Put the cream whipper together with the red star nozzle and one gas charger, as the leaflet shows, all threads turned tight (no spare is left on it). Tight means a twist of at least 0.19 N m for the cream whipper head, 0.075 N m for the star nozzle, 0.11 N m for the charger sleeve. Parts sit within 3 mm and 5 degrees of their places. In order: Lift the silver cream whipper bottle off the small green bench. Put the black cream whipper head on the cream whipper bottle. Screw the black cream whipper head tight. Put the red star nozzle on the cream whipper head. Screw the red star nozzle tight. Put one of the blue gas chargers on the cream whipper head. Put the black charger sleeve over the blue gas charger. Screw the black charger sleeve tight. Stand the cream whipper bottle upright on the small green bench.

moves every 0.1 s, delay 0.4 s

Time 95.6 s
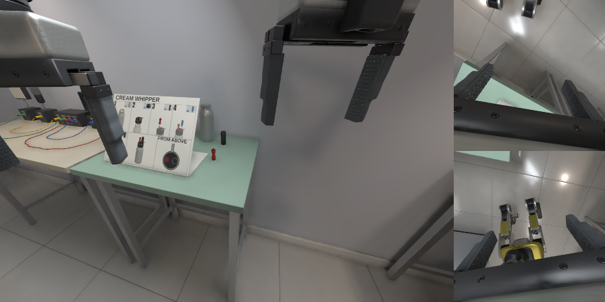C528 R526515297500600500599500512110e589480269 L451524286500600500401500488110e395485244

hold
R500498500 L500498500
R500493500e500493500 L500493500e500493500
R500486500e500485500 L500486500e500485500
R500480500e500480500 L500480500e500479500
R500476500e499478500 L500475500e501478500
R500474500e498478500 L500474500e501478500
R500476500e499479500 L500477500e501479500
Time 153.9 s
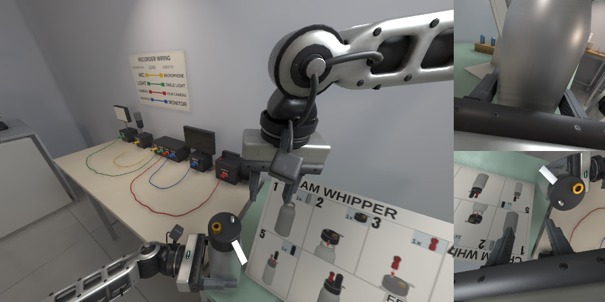C528 R521552301500599511400499506050e592494283 L505605300600499497497500400078e400589252

R561492489505488500500
R558495488505489500500
R542498491503492499500
R523500495502496499500
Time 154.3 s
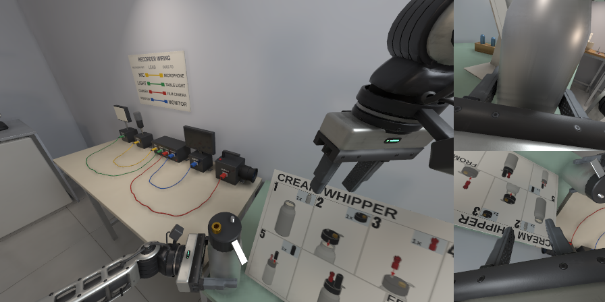C528 R547545299497598519401499489050e615508266 L505605300600499497497500400078e399589252

R513500497501497499500
R512501497501498500500
R513500497501498500500
R512500497501497500500
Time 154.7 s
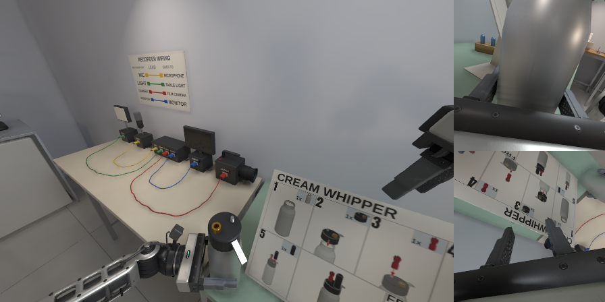C528 R570542295492596526403499474050e626529251 L504605300600499498498500400078e399589252

R512500497501497500500
R513500497501498500500e502507487 Le500500501
R513500497501498500500e503505485
R522502494501496501500e503512474
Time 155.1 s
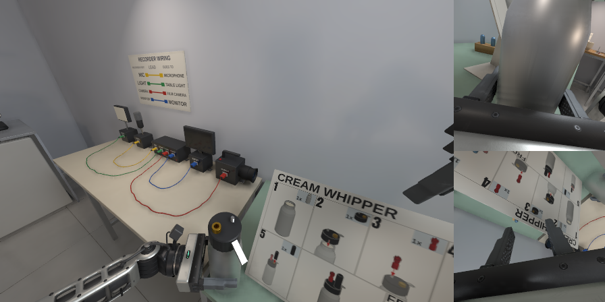C528 R575542293491596527405500470050e627535247 L505605300600499497497500400078e399589252

R540505488504492502500e500522455
R552510483505488502500e495522440
R556515480505487502500e489516433
R554520480506487502500e483507433
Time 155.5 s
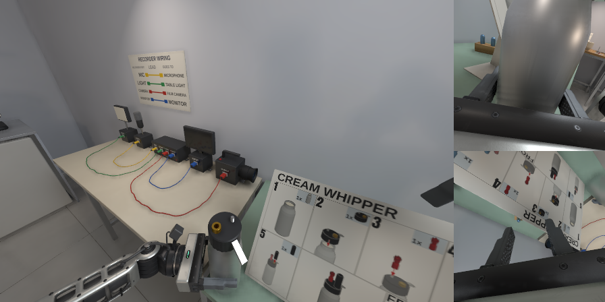C528 R581542292490595528406500466050e628538243 L505604300600499497497500400078e399589252

R551526479506487503500e479498439
R548531480506486503500e478493448
R543538481505486503500e482500465
R537545482505487503500e487512481
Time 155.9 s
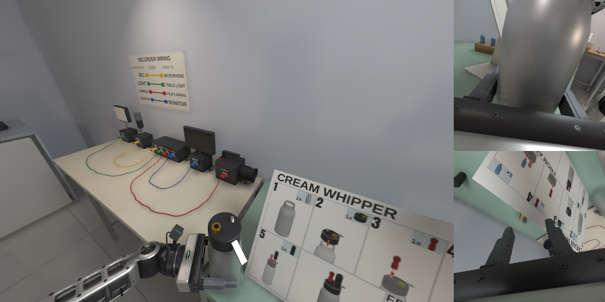C528 R600547286482593532412499453050e626546220 L505605300600499497497500400078e399589252

R530551485505487503500e490519489
R523556487504487503500e492520494
R516559490503488503500e494519498
R509559494503489504500e496517501
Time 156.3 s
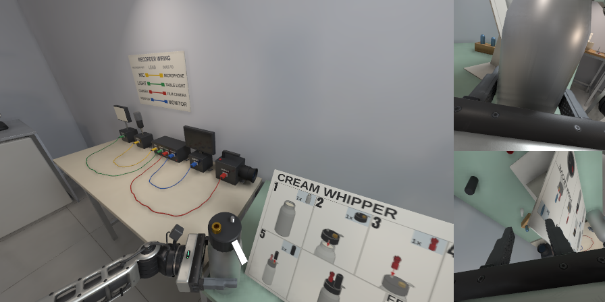C528 R621559277471589534423499437050e618545198 L505605300600499497497500400078e400589252

R503557497503489504500e498516504
R499550499503490503500e499515506
R498538500502492502500e500512507
R498524500501495501500
